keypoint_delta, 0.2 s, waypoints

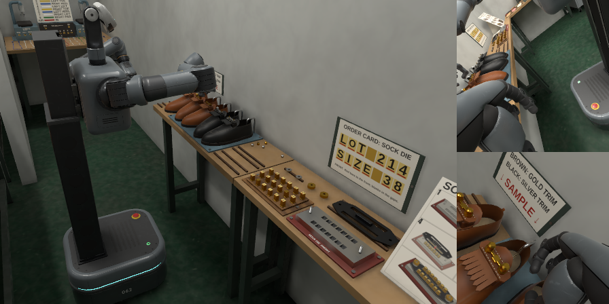R -95 591 1685, 0 100 0, 58 0 82, 12, tips 17 26 107, 26 66 109, 6 43 69, -13 41 61. L -528 609 1832, 2 100 1, -64 1 77, 45, tips 17 -4 124, 27 -88 125, 6 -44 75, -13 -40 66. Base. Camera 1485, 2 48 88, 100 -3 0

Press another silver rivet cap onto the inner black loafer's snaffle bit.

R534501460502500503497500496t500501500i500500500m500500505r500499505 L500500500503500496497500503t500500500i500500500m500500500r500500500 B500500500
